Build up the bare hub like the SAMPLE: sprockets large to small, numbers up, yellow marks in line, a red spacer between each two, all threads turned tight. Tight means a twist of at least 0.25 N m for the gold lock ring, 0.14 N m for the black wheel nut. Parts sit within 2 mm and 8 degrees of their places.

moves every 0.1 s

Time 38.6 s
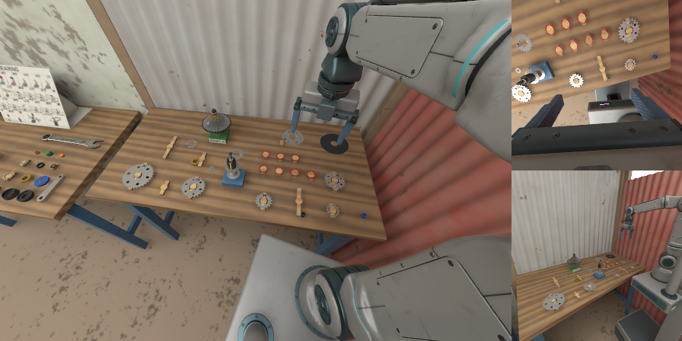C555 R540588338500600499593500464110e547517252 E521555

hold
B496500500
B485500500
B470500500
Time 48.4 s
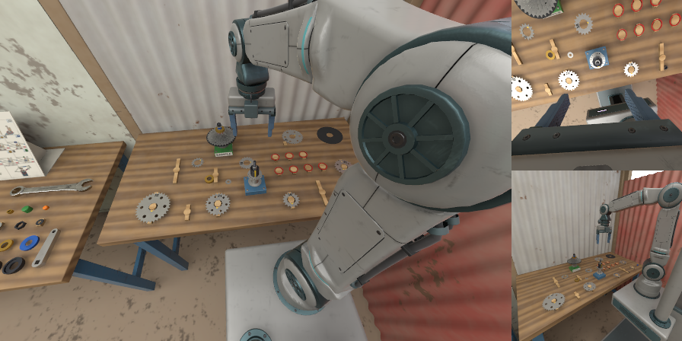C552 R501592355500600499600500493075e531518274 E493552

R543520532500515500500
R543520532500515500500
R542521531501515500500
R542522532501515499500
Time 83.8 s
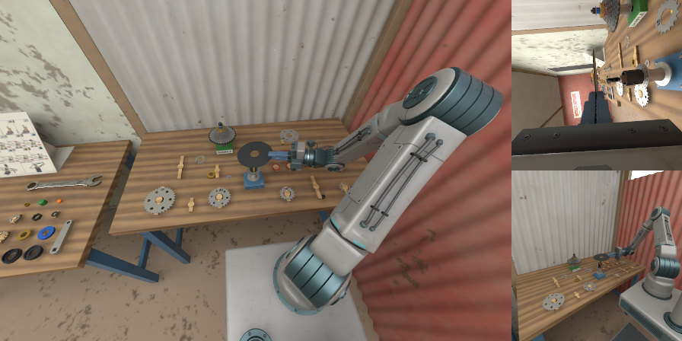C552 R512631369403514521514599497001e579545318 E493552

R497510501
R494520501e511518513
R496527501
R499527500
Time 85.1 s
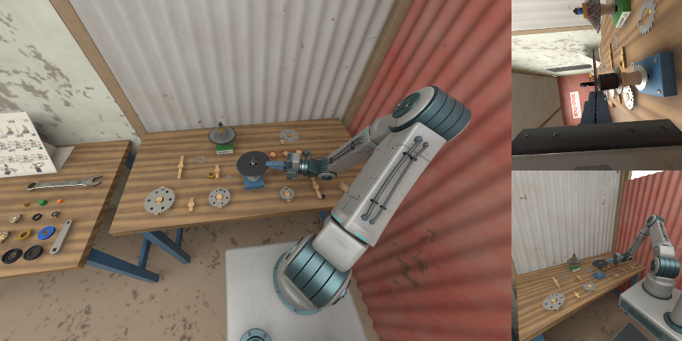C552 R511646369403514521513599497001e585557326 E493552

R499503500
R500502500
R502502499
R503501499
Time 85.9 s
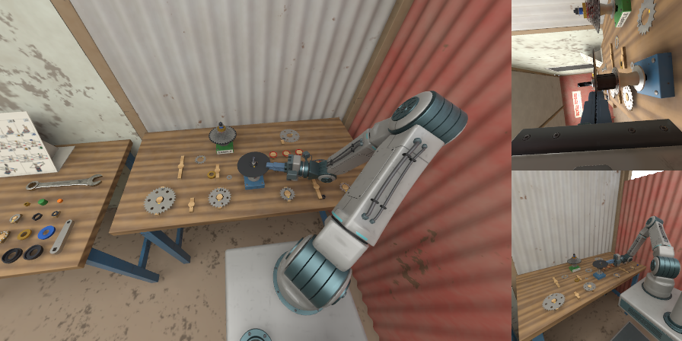C552 R511648369403510521510599498001e587560327 E493552

R506504499501501505500
R506504499501500506500
R505505499501500506500
R504505499501500505500
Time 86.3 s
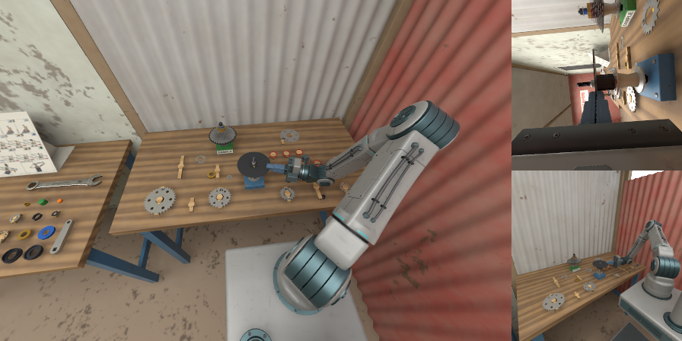C552 R511649369402502521502600500001e591567329 E493552

R503505499501500503500
R502504499500500501500
hold
R502501499
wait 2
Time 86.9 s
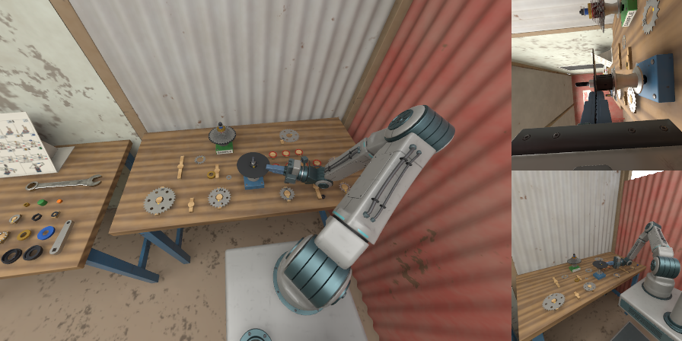C552 R511650369402499521499600500001e592570331 E493552

R502509499
R501518499
R501520499
R502516499e505515504
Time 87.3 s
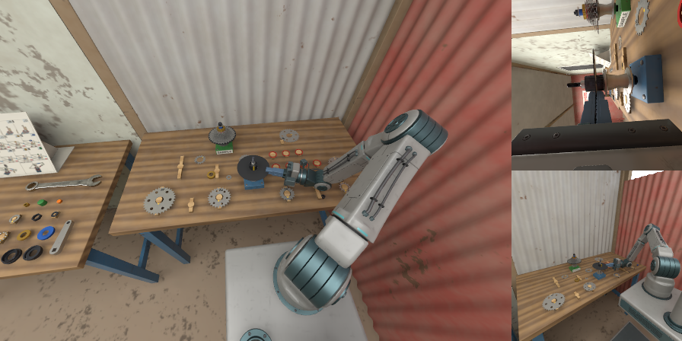C552 R511656369402499522499600500001e593575333 E493552

R502509499e504509501
hold
hold
R500500500500500500500
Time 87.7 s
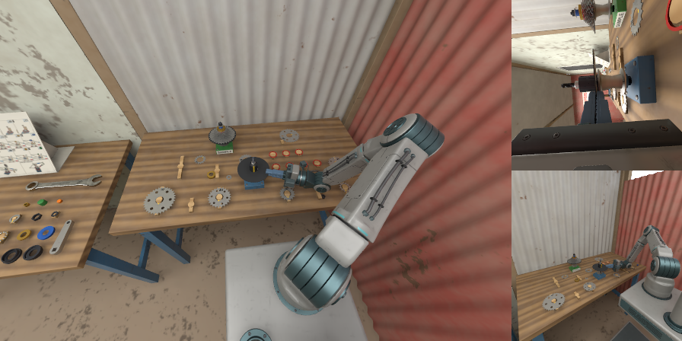C552 R511658369402499522499600500001e594578333 E493552

hold
hold
hold
R500500500500500500512
hold
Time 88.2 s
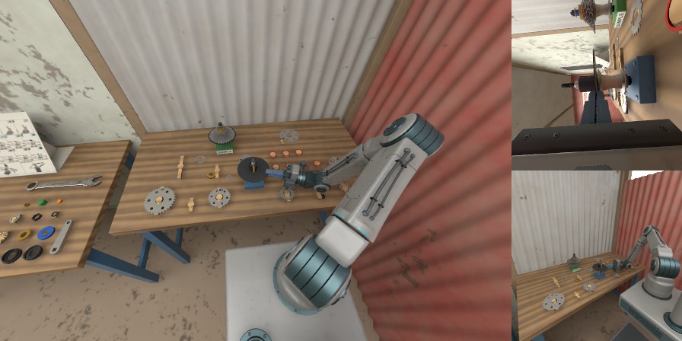C552 R511658369402499522499600500011e594578333 E493552

hold
hold
R501499499
R511500497500500499500
R523501494
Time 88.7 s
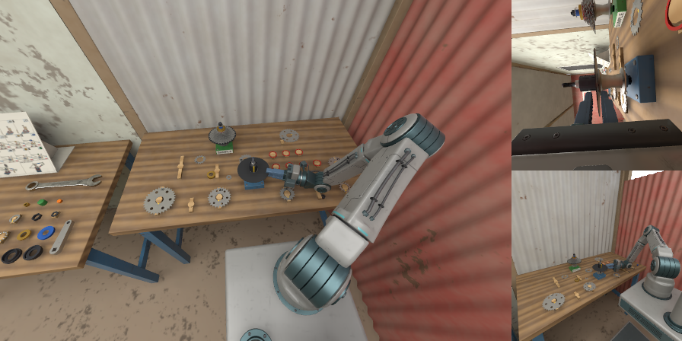C552 R512658368402500522500600500013e594577332 E493552

R519500482499498497500
R504499468499497495537
R480499464499496493500
R462499469499496492500e487484502
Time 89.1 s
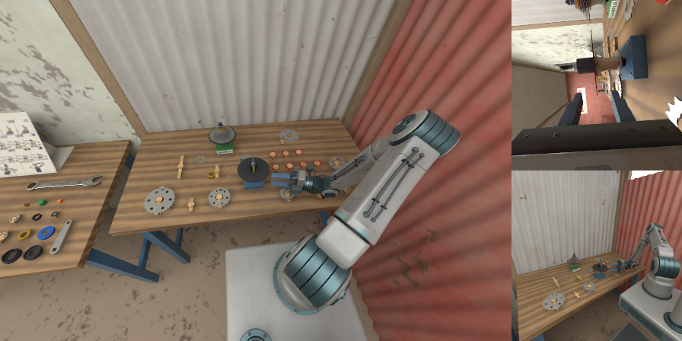C552 R514658358402506519506600499050e594571329 E493552

R451498476498496492500
R448498480498496492500
R448499483499496492500
R447500486499496492500
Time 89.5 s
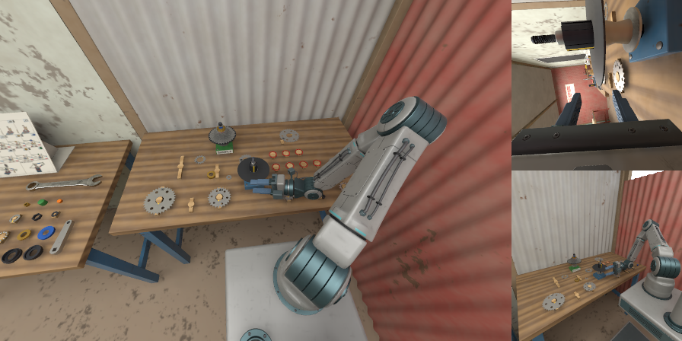C552 R493657349402518513518598497050e585566334 E493552

R447500487499496492500
R446500488499496492500
R446501489500496492500
R446501491500496492500
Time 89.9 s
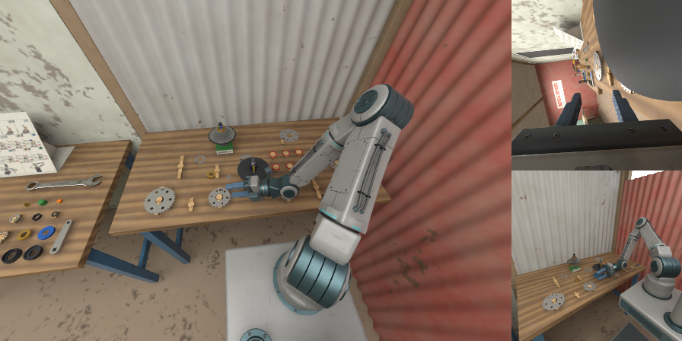C552 R471658344405529507529596498050e569564342 E493552

R446502492499496492500
R446502494499496492500
R446504495500497492500
R447505496500497492500
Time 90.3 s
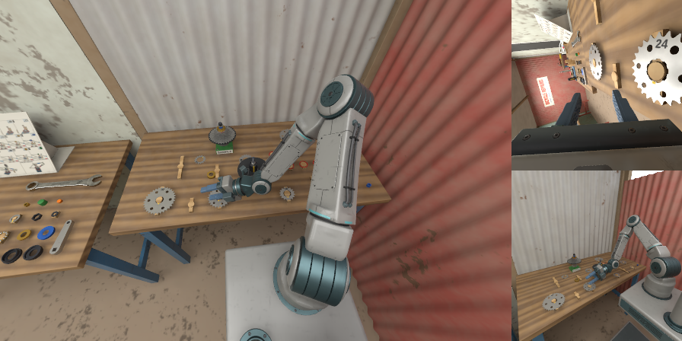C552 R449659341408540501540592499050e549561347 E493552

R447506498500496492500
R447507501500496492500
R449509504501496492500
R453511507501497492500
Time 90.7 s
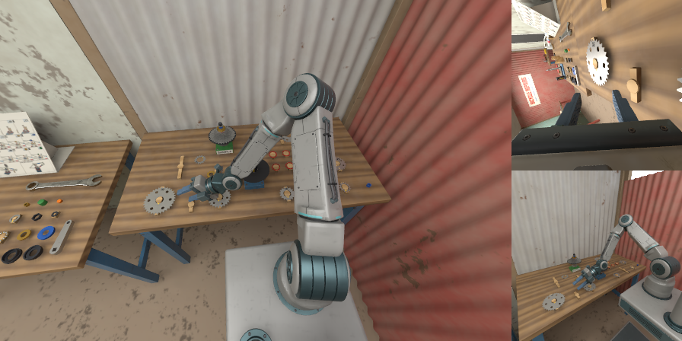C552 R427662342414550496550586502050e529562349 E493552

R462513510500497493500
R471514512500498495500
R483515511501499497500
R492514506501499498500
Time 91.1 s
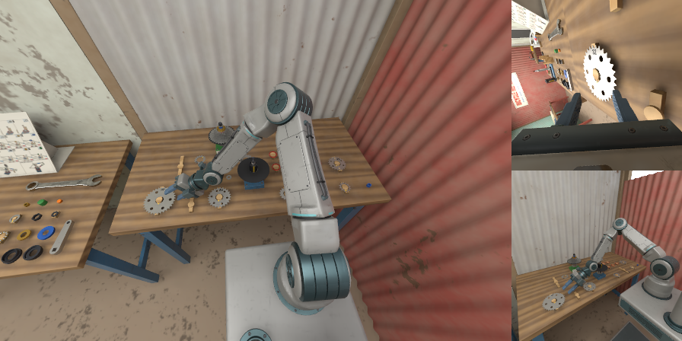C552 R414668346418557493557582504050e520569352 E493552

R498509503
hold
hold
R500500500
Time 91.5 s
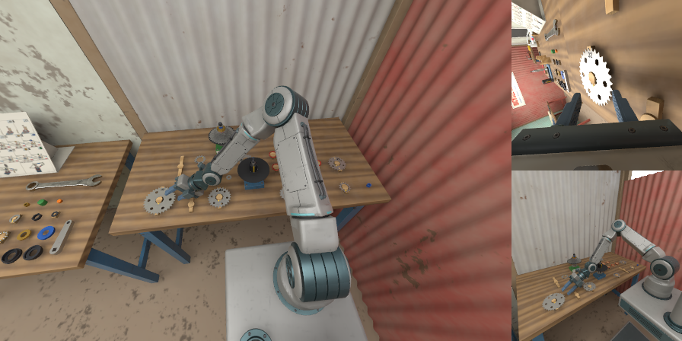C552 R413670347419558493557582505050e519571353 E493552

hold
R497504503e496503501
R494509505e494509503
R494512505e493512504
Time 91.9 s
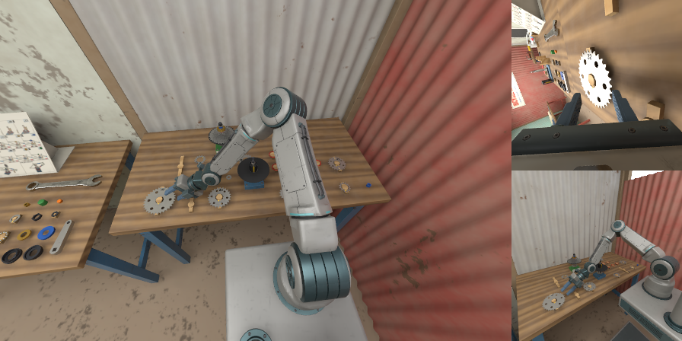C552 R412672348419558493557582505050e518572354 E493552

R497512502e495511504
R498507500e496505502
Re497502500
R500500500
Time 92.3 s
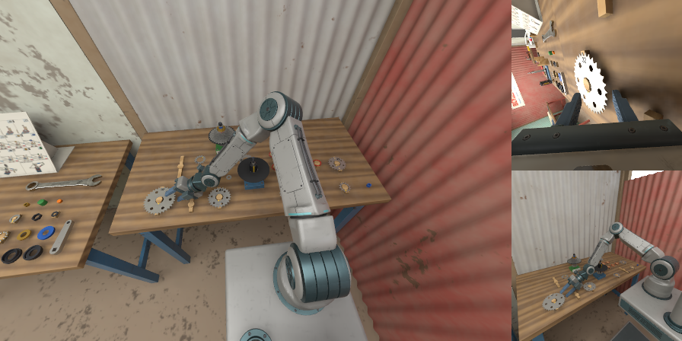C552 R411675348419558493557582505050e516575355 E493552

hold
hold
hold
R496500499499500500500
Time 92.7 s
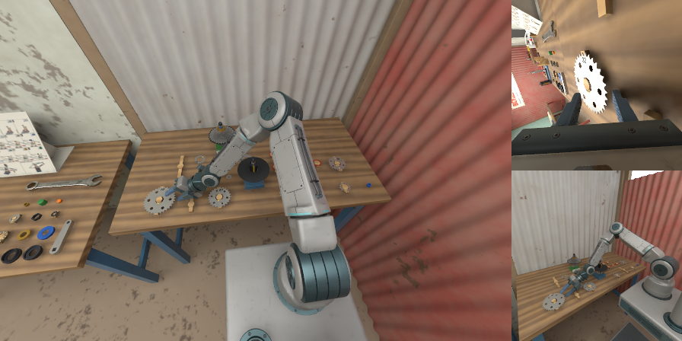C552 R411675348419558493557582505050e516575355 E493552

R492500499
R490500499
R490500499
R490500499
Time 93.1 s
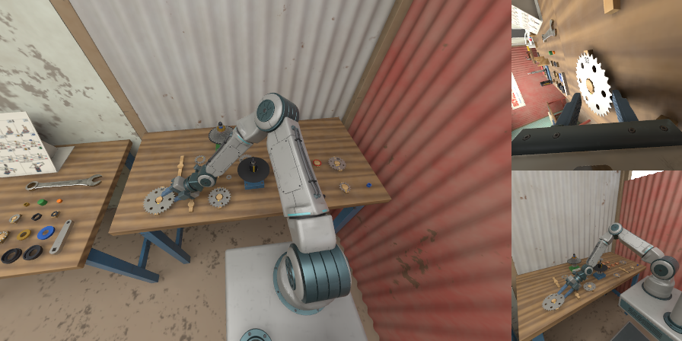C552 R407675348419558492558582504050e514576355 E493552

R491499499500500501500
R493497499
R495496500
R497491500
